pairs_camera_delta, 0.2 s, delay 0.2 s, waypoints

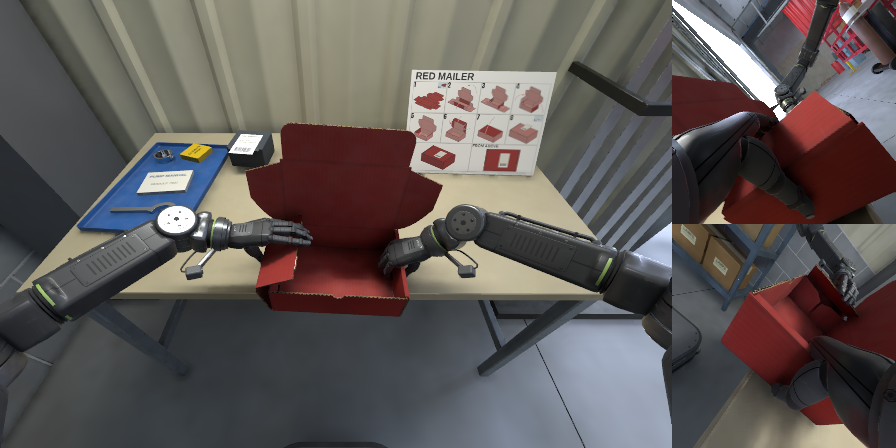R 134 118 629, -8 66 75, -100 -6 -6, 5, tips 13 32 102, 17 49 104, 3 51 104, -10 49 101, -23 52 92. L -107 65 578, 58 51 63, -81 46 37, 81, tips 12 11 103, 20 -105 96, 4 -104 102, -12 -102 97, -26 -92 83. Base. Head 0 47. Camera 1337, 0 -68 -73

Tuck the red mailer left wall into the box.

R: position x=+0 y=+6 z=+5 rotation rx=-0.5 ry=+1.3 rz=-1.3 grip=-5 thumb thumb_x=+1 thumb_y=+13 thumb_z=-5 index index_x=+0 index_y=-6 index_z=-2 middle middle_x=+0 middle_y=-1 middle_z=+0 ring ring_x=+0 ring_y=-1 ring_z=+0 little little_x=+0 little_y=+0 little_z=+0 | L: position x=-4 y=-2 z=-2 rotation rx=+0.5 ry=+3.4 rz=-3.2 grip=-24 thumb thumb_x=+1 thumb_y=-26 thumb_z=+4 index index_x=-3 index_y=+27 index_z=+11 middle middle_x=+0 middle_y=+22 middle_z=+4 ring ring_x=+1 ring_y=+18 ring_z=+6 little little_x=+3 little_y=+7 little_z=+4 | base forward=+0 left=+0 turn_left=+0.0 | head pan=-0.1 tilt=+0.0
